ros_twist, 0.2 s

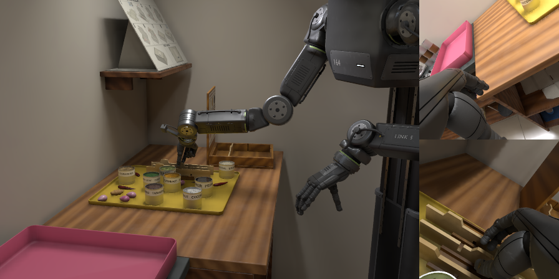R 503 -449 58, 23 -11 -97, -43 -90 0, 20, tips 12 23 104, 20 56 105, 5 56 105, -8 34 56, -18 33 50. L 268 150 102, 0 0 -100, -98 18 0, 81, tips 13 10 103, 18 -89 104, 3 -90 105, -11 -90 102, -24 -88 86. Base. Camera 770 1065 521, -23 -94 -24, -97 24 0

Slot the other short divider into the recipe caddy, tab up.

right_twist: {linear: {x: -0.002, y: 0.001, z: -0.015}, angular: {x: 0.00, y: 0.00, z: 0.00}}
right_gripper: {position: 0.020}
right_thumb: {thumb_x: 0.000, thumb_y: 0.000, thumb_z: 0.000}
right_index: {index_x: 0.000, index_y: 0.000, index_z: 0.000}
right_middle: {middle_x: 0.000, middle_y: 0.000, middle_z: 0.000}
right_ring: {ring_x: 0.000, ring_y: 0.000, ring_z: 0.000}
right_little: {little_x: 0.000, little_y: 0.000, little_z: 0.000}
left_twist: {linear: {x: 0.000, y: 0.000, z: 0.000}, angular: {x: 0.00, y: 0.00, z: 0.00}}
left_gripper: {position: 0.081}
left_thumb: {thumb_x: 0.000, thumb_y: 0.000, thumb_z: 0.000}
left_index: {index_x: 0.000, index_y: 0.000, index_z: 0.000}
left_middle: {middle_x: 0.000, middle_y: 0.000, middle_z: 0.000}
left_ring: {ring_x: 0.000, ring_y: 0.000, ring_z: 0.000}
left_little: {little_x: 0.000, little_y: 0.000, little_z: 0.000}
cmd_vel: {linear: {x: 0.000, y: 0.000}, angular: {z: 0.00}}
